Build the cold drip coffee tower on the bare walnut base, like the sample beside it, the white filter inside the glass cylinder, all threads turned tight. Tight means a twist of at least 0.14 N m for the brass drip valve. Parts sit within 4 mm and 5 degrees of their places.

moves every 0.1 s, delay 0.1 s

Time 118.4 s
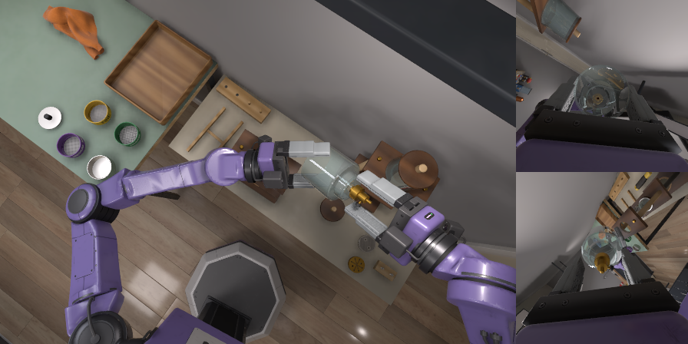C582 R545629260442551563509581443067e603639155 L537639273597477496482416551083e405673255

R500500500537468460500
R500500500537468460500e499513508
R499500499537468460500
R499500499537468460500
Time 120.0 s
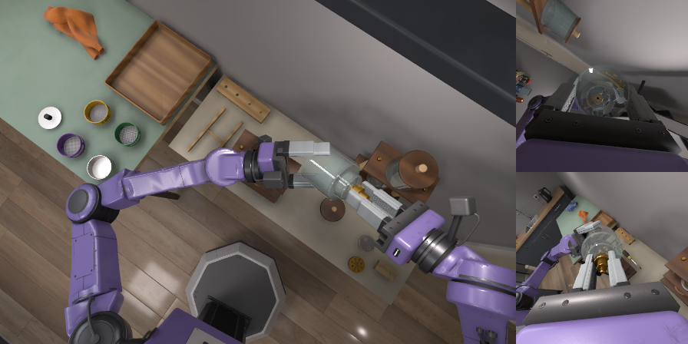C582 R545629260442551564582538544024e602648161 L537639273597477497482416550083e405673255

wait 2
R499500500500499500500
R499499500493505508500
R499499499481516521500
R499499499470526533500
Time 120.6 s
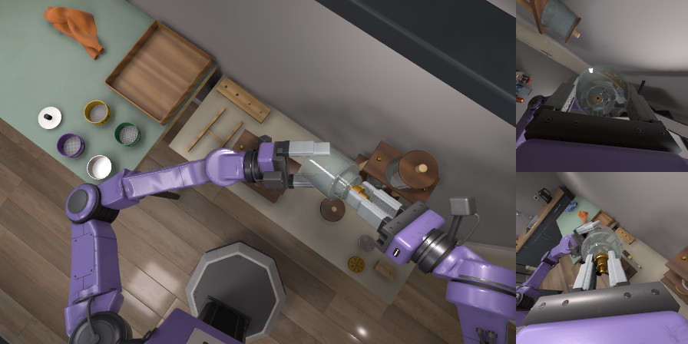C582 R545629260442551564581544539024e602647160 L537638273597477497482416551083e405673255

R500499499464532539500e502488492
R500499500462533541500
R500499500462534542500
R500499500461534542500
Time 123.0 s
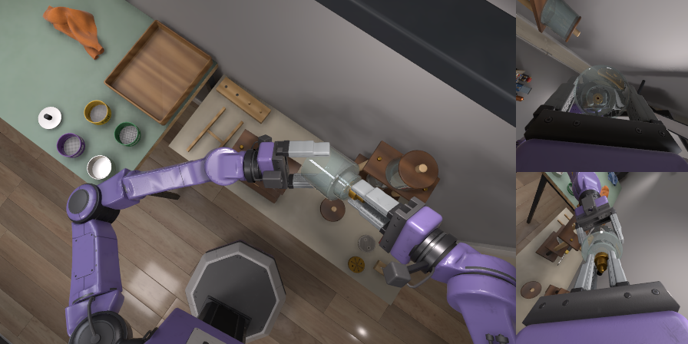C582 R545629260442551563512428569023e597616146 L537638273597476496482416551083e405673255

R499499500462534542500
R499499499462534541500
R499499499462534541500e489483495
R499499499462533541500e485478495
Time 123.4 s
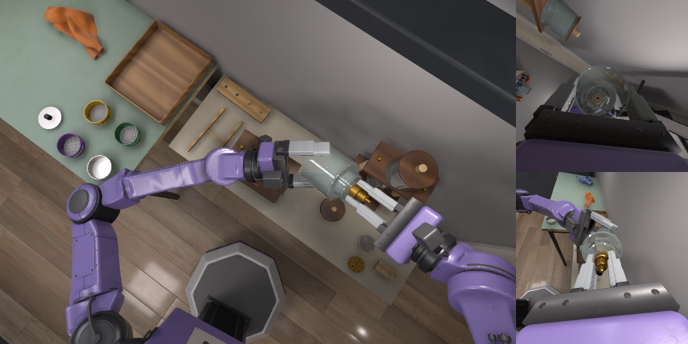C582 R545629260442551564567485573023e593610144 L537638273597476496482416551083e405673255

R499500500462533542500e475469494
R499499500464531539500e465460494
R498500499467528534500e453455497
R497500499471524530500e438451502
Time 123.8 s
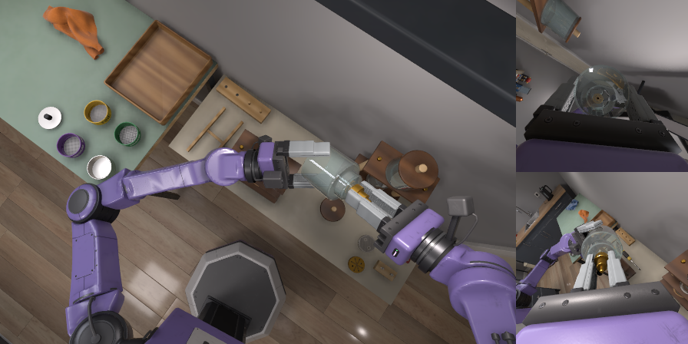C582 R545629260442551564580549535023e583598142 L537639273597477496482416551083e405673255

R499499500478519523500e438459505
R500498501488511513500
hold
hold
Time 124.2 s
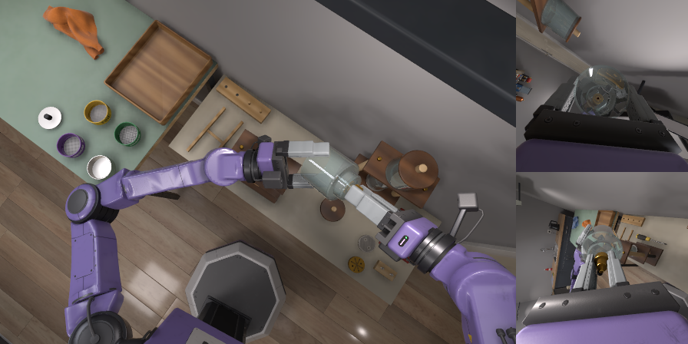C582 R544629260442551563568573504023e568588143 L536638273597477496482416551083e405673255

hold
hold
hold
R499499500500501500521
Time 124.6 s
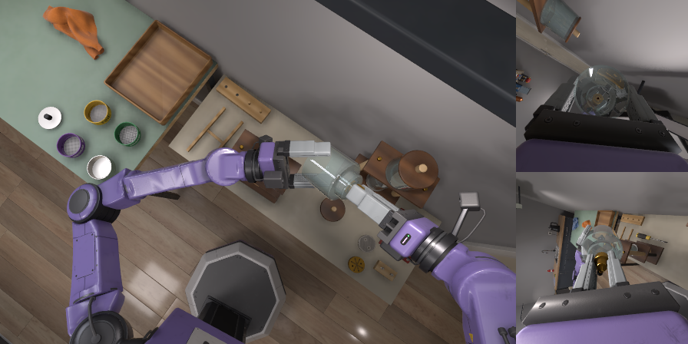C582 R545629260442551563568573504023e568588143 L537638273597477496482416551083e405673255

hold
hold
hold
R499500499503498498500
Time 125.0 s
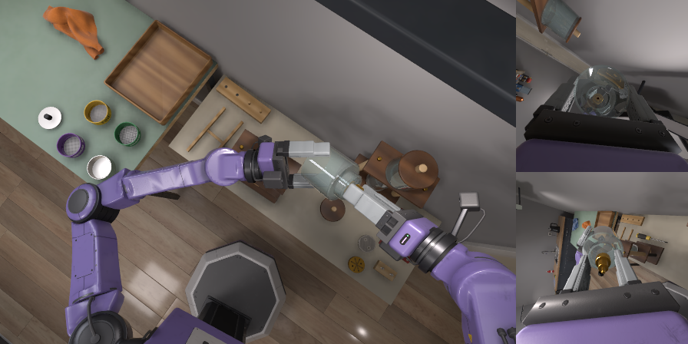C582 R545629261442551564568573503044e567587143 L537639273597477496482416551083e405673256

R499500499513488486500
R499500499525478473500
R500500500534471464500
R500500500537468461500
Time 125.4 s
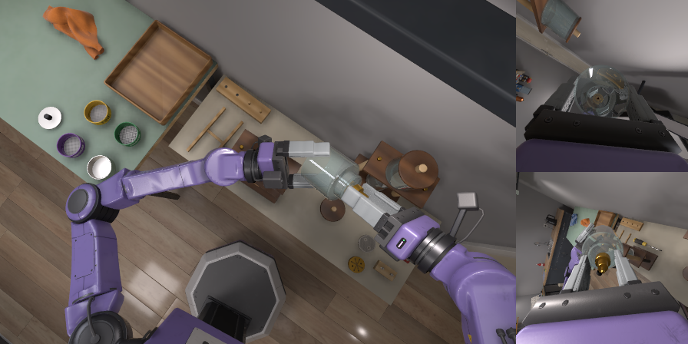C582 R544629260442551563579555528044e571589142 L537639273597477496482416551083e405673256

R500500500538467460500
R500499499538467460500
R500499499538467460500
R500499499538467460500
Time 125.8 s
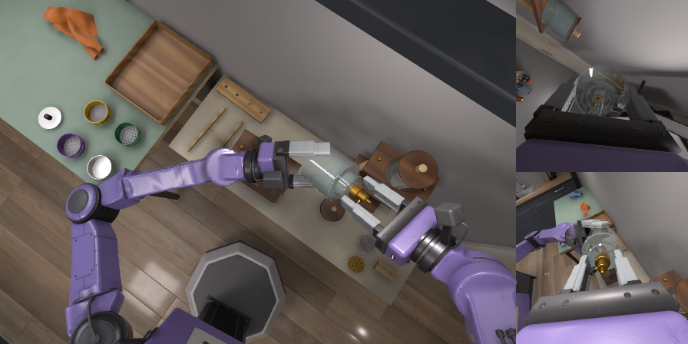C582 R545629260441551563570493571044e578594142 L537639273597477496482416551083e405673256

R500500500538467460500
R500500500538468460500
R500500500538468460500
R500500499538467460500
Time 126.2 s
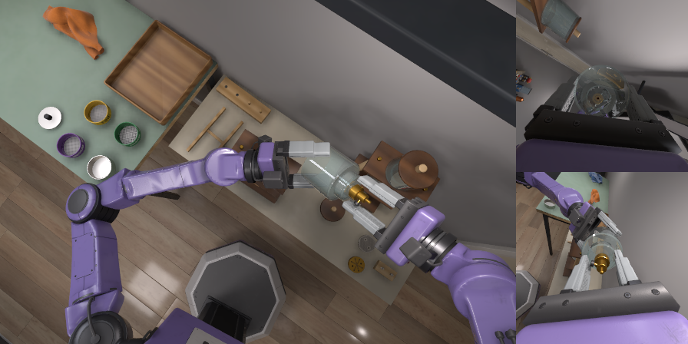C582 R545629261441550563521434572044e584599142 L537639273597477496482416551083e405673256

R500500499538467460500
R500500499538467460500
R500500499538468460500
R500500500537468460500
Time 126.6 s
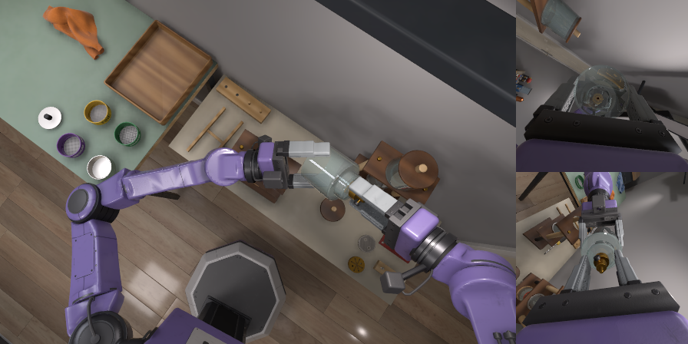C582 R545629260441551563459414531044e590605143 L537639273597477496482416551083e405673256

R499500500537468460500
R500499500537467460500
R500500499538467460500
R500500499538467460500
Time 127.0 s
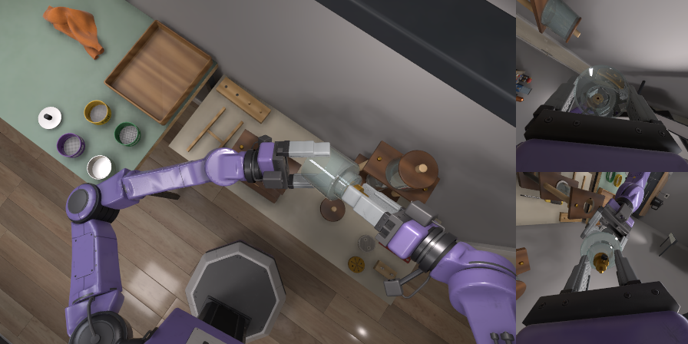C582 R545629260441551562422444472044e594611144 L537639273597477496482416551083e405673256

R500500499538467460500
R500500500538468460500
R500500500538468460500
R499500500538468460500e509518506
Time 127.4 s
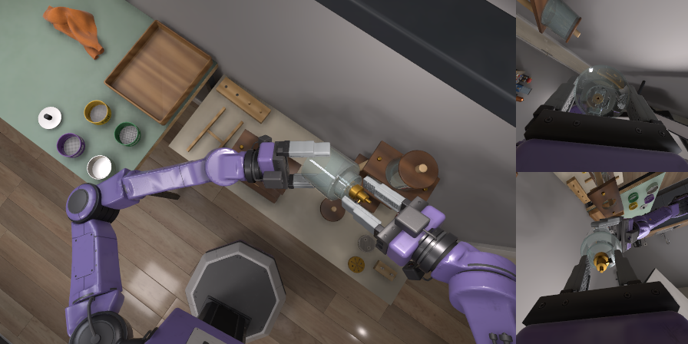C582 R545629260441551563430507429044e597616146 L537639273597477496482416551083e405673256

R499499500537467460500
R500500500537467460500
R500499500538467460500
R500500499538468460500
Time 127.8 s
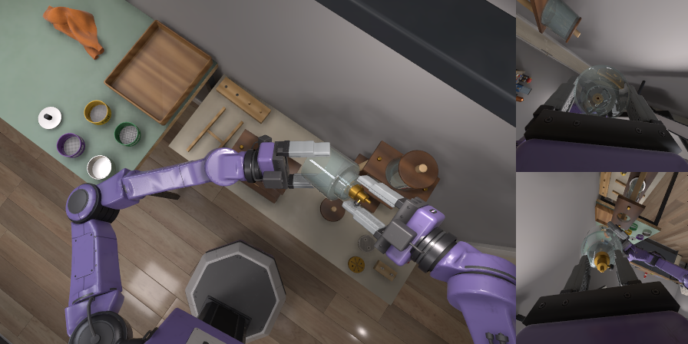C582 R545629261442552563480565427044e600622148 L537639273597477496482416551083e405673255

R500500499538468460500
R500500499538468460500
R500499500538467460500e505518506
R500499500536469462500
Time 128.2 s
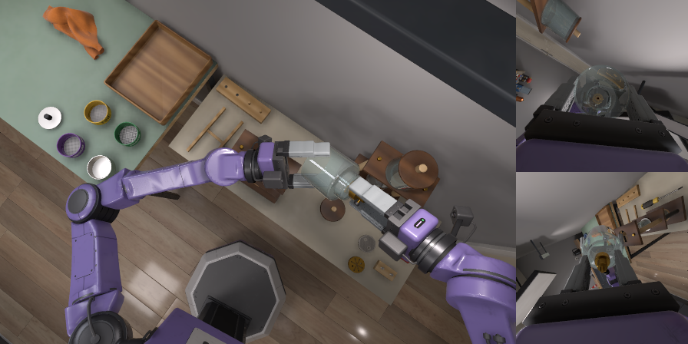C582 R545629260442551564541586468044e601627150 L537639273597477496482416551083e405673255

R500500500525478474500
R500500500513489487500
hold
hold
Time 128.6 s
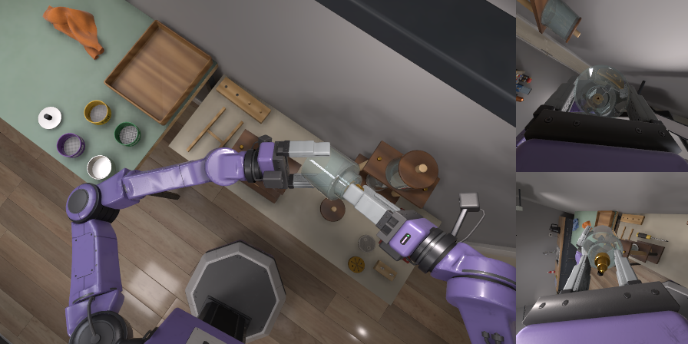C582 R545629261442551564568573504044e602630151 L537639273597477496482416551083e405673256

hold
R499500500499500500460
R499500500499500500460
R500500500500500500467
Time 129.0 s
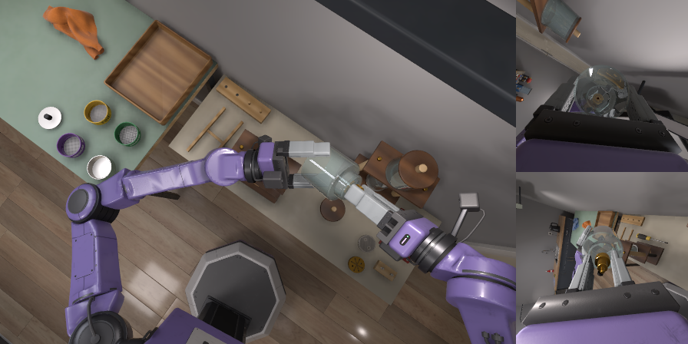C582 R545629261442551563568573504023e602630151 L537638273597477496482416551083e405673255

hold
R500500500498502502500
R499500500487511514500
R499500500474522528500
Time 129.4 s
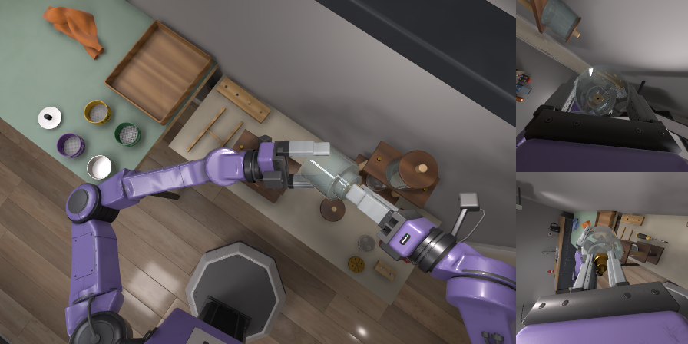C582 R545629261442551563565576498023e602630151 L537639273597477496482416551083e405673255

R499500500465530537500
R499499499462533540500
R499499499462533541500
R499500499462533541500e496487495
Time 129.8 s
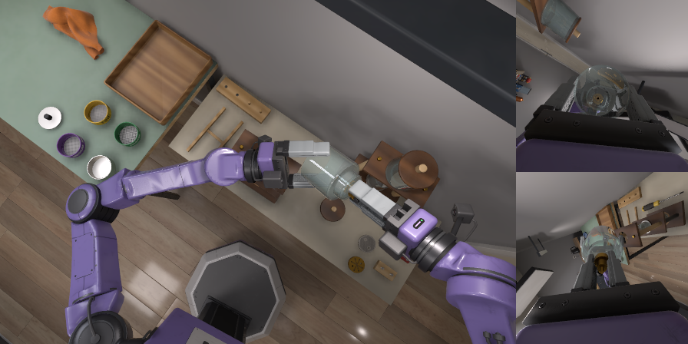C582 R545629261442551563514583446023e601624149 L537638273597477496482416551083e405673255

R499500500462533542500
R499500500461533542500
R499499500461533542500
R499499500461533542500
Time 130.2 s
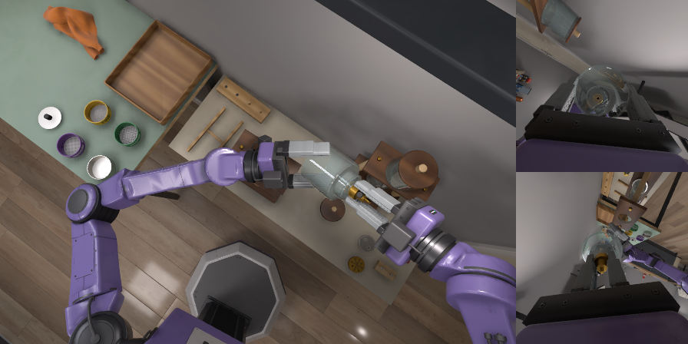C582 R545629261442551564452542423023e599619147 L537638273597477496482416551083e404673255

R499499500462533541500
R499499500462533541500
R499499500462533541500e492486496
R499500500462533542500
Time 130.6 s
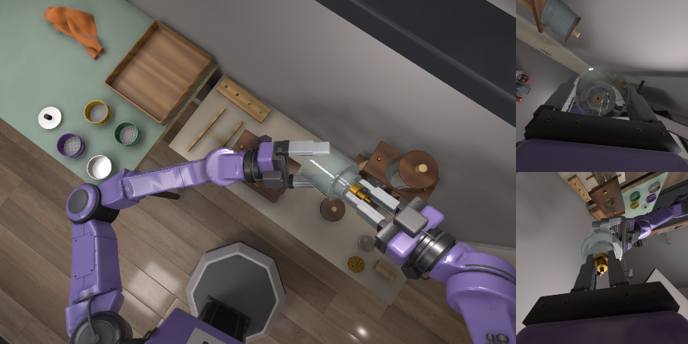C582 R545629261442551564419475446023e595613145 L537638273597477497482416551083e405673255

R499500500462533542500
R499499500462533542500
R499499500462533542500
R499499500462533542500
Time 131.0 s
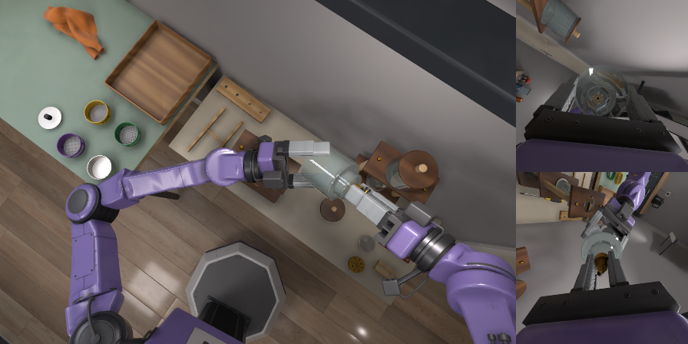C582 R545629261442551564436423503023e591607143 L537638273597477497482416551083e404673255

R499499500462533542500
R499499500462533542500
R499499500462533542500
R499500500462533542500
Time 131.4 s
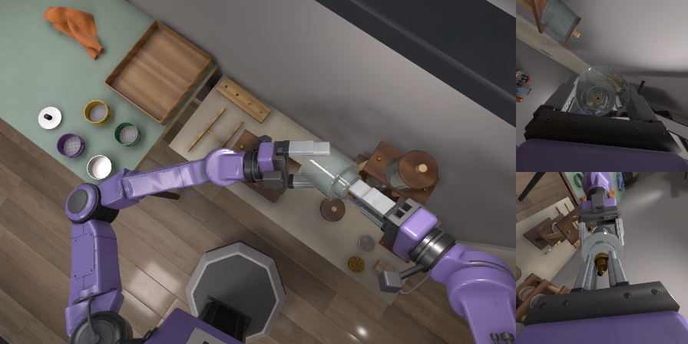C582 R545629261442551564492419557023e585600142 L537638273597477497482416551083e404673255

R499500500462533542500
R500500500462533542500
R499499500462533541500
R499499500462533541500
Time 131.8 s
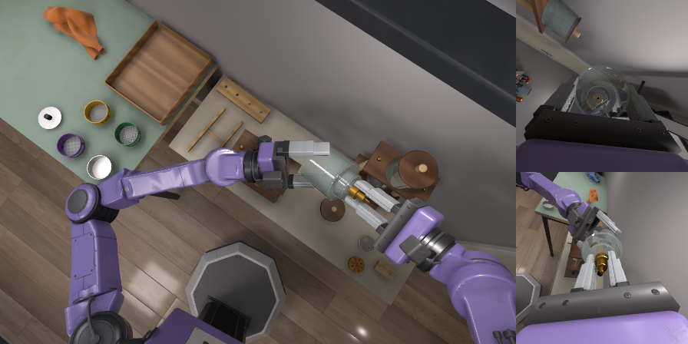C582 R545629261442551564553464577023e579594142 L537639273597477497482416551083e404673256

R499499500462533541500
R499500500462533542500
R499500500462533542500e483490502
R499500500463532540500
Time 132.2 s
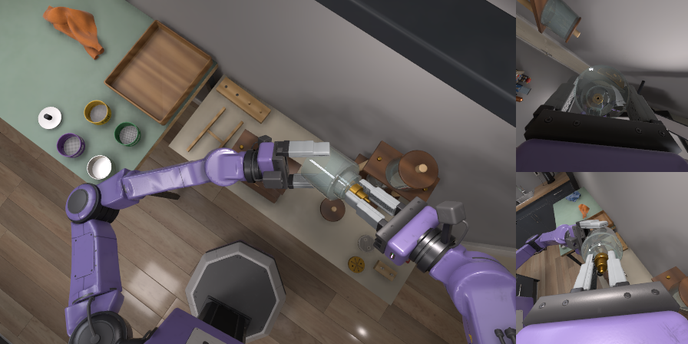C582 R544629261442551564581531549023e572590143 L537638273597477497482416551083e404673255

R499500500469526533500
R499500499477519525500
R499499499482515519500
R499501499484513517500e476490506
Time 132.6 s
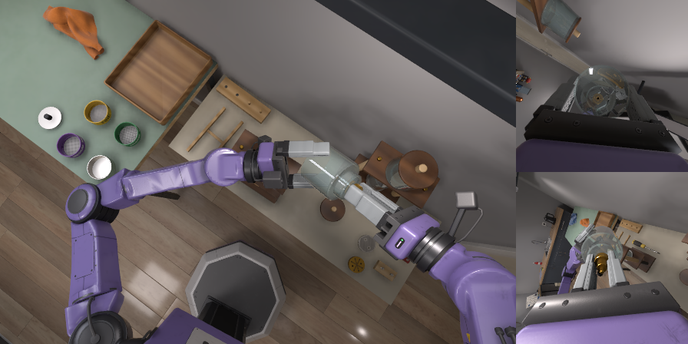C582 R544629261442551564572568511023e567587143 L537638273597477496482416551083e404673255

R499501499485512516500e449483515
R499499500490508511500e449485515
hold
hold
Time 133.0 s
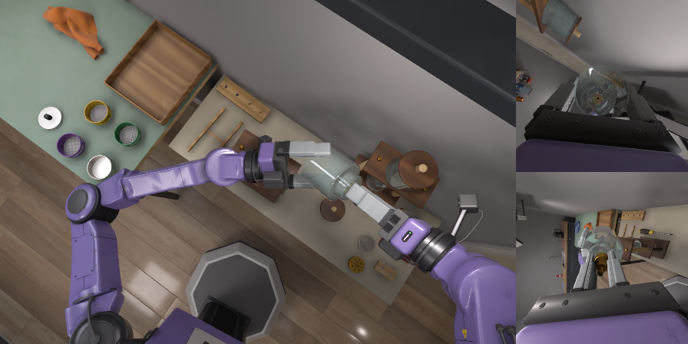C582 R544629261442551564561579493023e553583147 L536638273597477496482416551083e405673255

hold
hold
hold
hold
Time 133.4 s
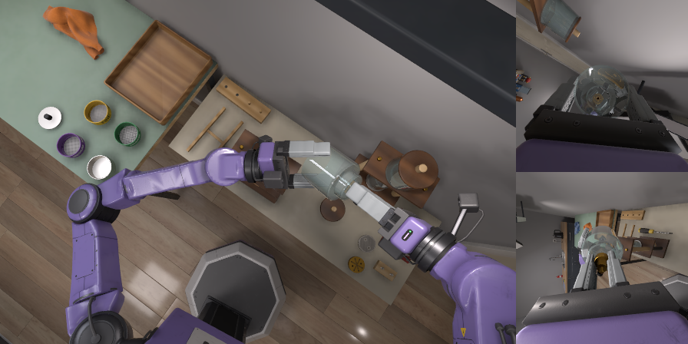C582 R545629261442551563562578493023e552583147 L537638273597477496482416551083e405673255

R497499500
hold
hold
R499499499
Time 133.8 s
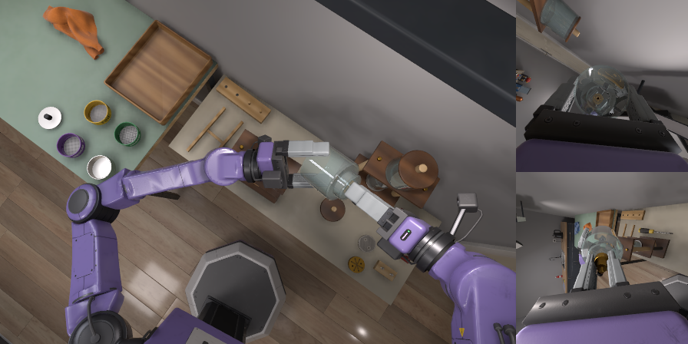C582 R544629261442551564562578493023e552582147 L536638273597476496482416551083e405673255

hold
hold
R498500500500500500521
hold
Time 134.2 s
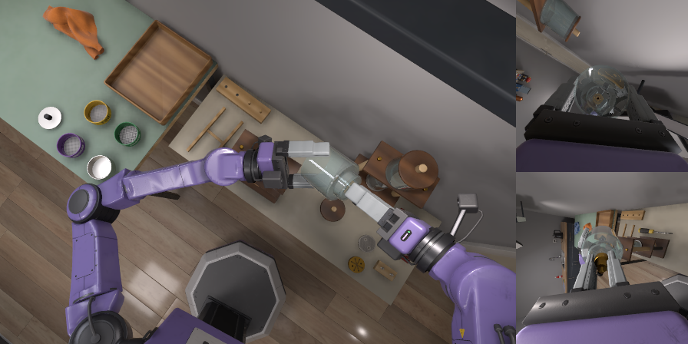C582 R544629261442551564562578493031e552582147 L536638273597476496482416551083e405673255

hold
hold
R500500499502498498500
R500500499513488487500e502501500
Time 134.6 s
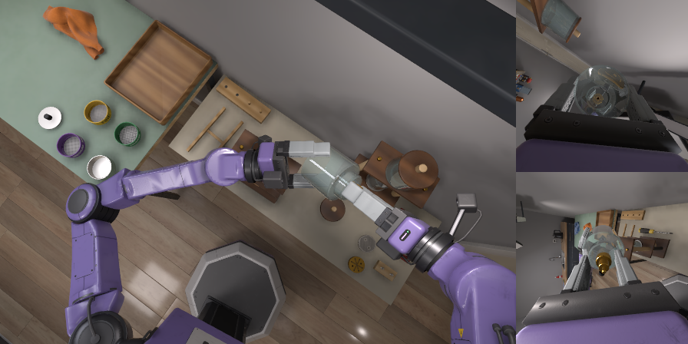C582 R544629261442551564562578493044e552582147 L537639273597477496482416551083e405673256

R500500499525478473500
R500500500534470464500
R500499500537468460500
R500499500537467460500
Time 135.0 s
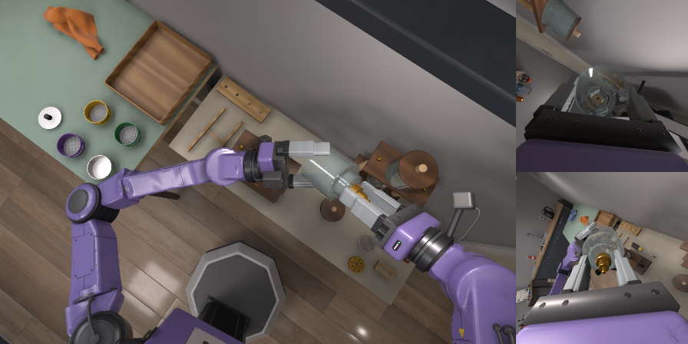C582 R544629261442551563581545538044e555583147 L537639273597477496482416551083e405673256

R500499499537467459500
R500500499537467459500e512503497
R500500499538467460500
R500500500537467460500
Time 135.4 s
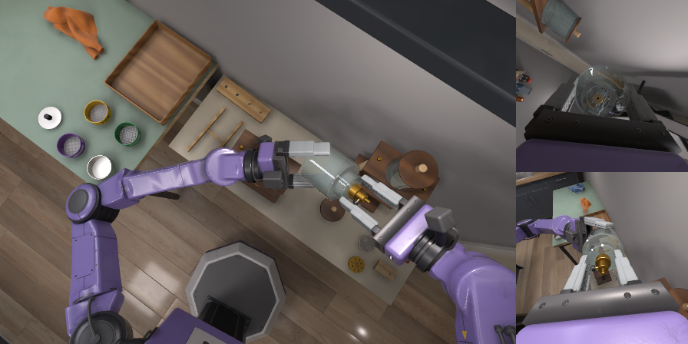C582 R544629261442552563563479575044e559584145 L537639273597477496482416551083e405673256

R500500500537467460500
R501500500537467459500e514505497
R500500499538467459500
R499499499538467459500
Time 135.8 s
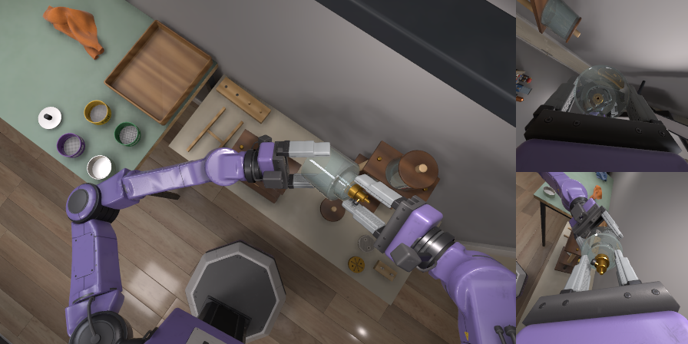C582 R544629261443552563508427568044e565586144 L537639273597477496482416551083e405673256

R499499499537467460500
R500500500537467460500
R501500500537467460500
R500500500537467459500e517510498
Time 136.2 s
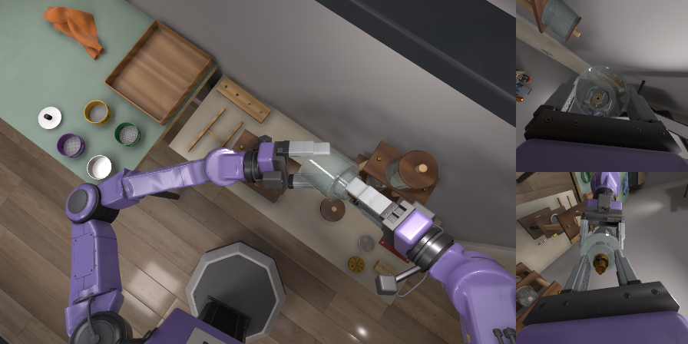C582 R544629261442552564449417521044e572590143 L537639273597477496482416551083e405673256

R500499499537467459500
R499499499537467459500
R500499499537467460500
R500500500537467460500
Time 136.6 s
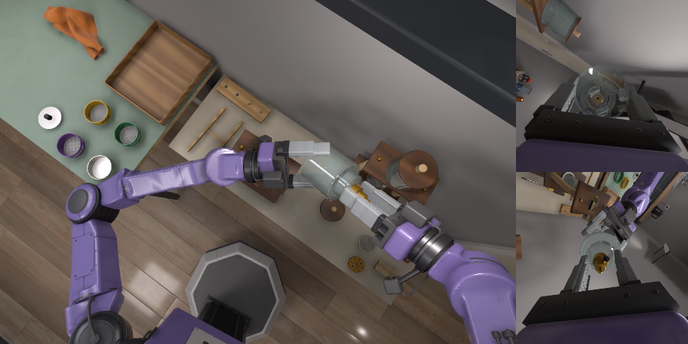C582 R544629261443552564418456462044e578594142 L537638273597477496482416551083e405673256

R501500500537467460500
R500500500538467460500
R500499500538467460500
R499500499537468460500
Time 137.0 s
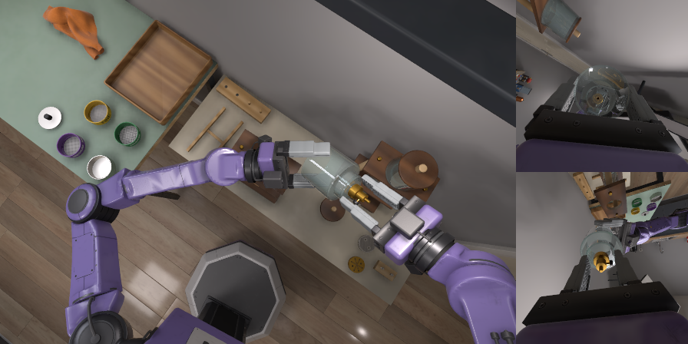C582 R544629261442551564437521426044e585600142 L537639273597477496482416551083e405673256

R500500499537468460500e514515502
R500500499537468460500
R500500500537467460500
R499499500537467460500
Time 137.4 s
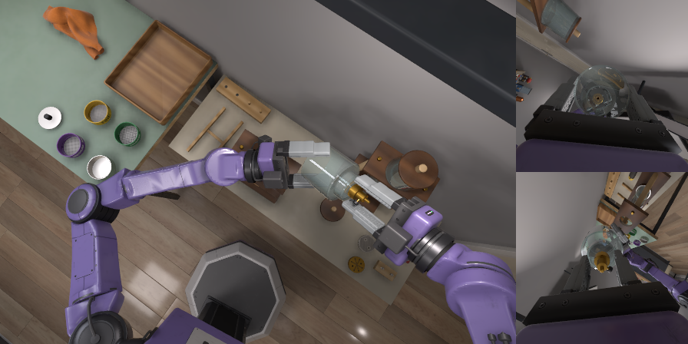C582 R544629261442551564491574433044e590606143 L537639273597477496482416551083e405673256

R500499500538467459500
R500500499538467459500
R500500499535469462500
R500500499524479474500
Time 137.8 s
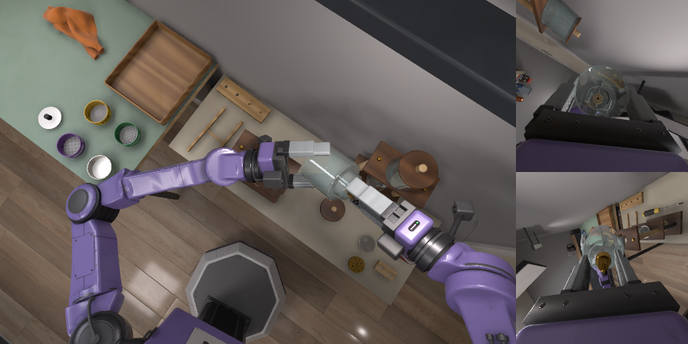C582 R544629261442551564551584479044e595612145 L537639273597477496482416551083e405673256

R500499500512489487500
hold
hold
hold
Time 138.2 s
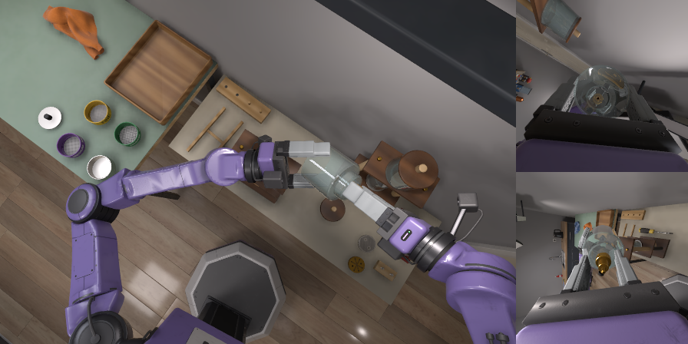C582 R544629261442551563562578493044e596614145 L537639273597477496482416551083e405673256

hold
hold
R500500499
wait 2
R501501499501500500460
R502502499498502502460
R502502500487512514473
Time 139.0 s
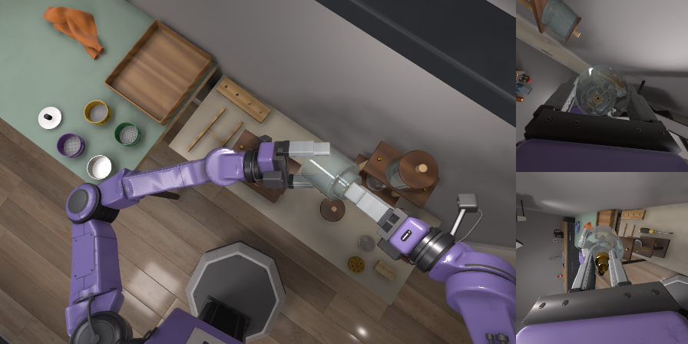C582 R544629261442551563561579493023e596614145 L537639273597477496482416551083e405673255

R501500500474523528500
R500500500465531537500
R500500500462533540500
R500500500461534541500
